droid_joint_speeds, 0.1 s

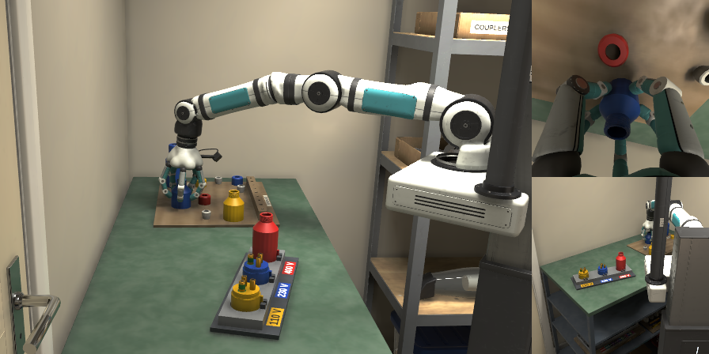R joints -10 77 31 0 65 -81, 828 131 50, 11 2 -99, -1 100 2, 52, tips 0 -35 146, 33 -10 146, 20 27 146, -20 28 146, -33 -11 146. Torso joints 728. Base. Camera -265 1391 581, 51 -81 -27, -84 -55 4

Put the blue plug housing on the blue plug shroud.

[0.00, -0.25, 0.19, 0.02, 0.05, -0.18, 0.76, 0.000, 0.000, 0.000, 0.000, 0.000, 0.000, 0.000, 0.000, 0.000, 0.000, 0.000, 0.000, 0.000, 0.000, 0.000, 0.000, 0.000, 0.000, 0.00]
